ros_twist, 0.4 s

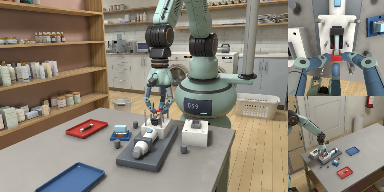R 436 -30 896, 0 0 -100, -35 -94 0, 18, tips 0 -20 146, 20 10 147, -8 4 141. Base. Camera 1119 284 1145, -84 -47 -26, -48 88 -3

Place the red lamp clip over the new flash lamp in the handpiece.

twist: {linear: {x: 0.002, y: -0.001, z: -0.004}, angular: {x: 0.00, y: 0.00, z: -0.01}}
gripper: {position: 0.003}
thumb: {thumb_x: 0.000, thumb_y: 0.000, thumb_z: 0.000}
index: {index_x: 0.000, index_y: 0.000, index_z: 0.000}
middle: {middle_x: 0.000, middle_y: 0.000, middle_z: 0.000}
cmd_vel: {linear: {x: 0.000, y: 0.000}, angular: {z: 0.000}}
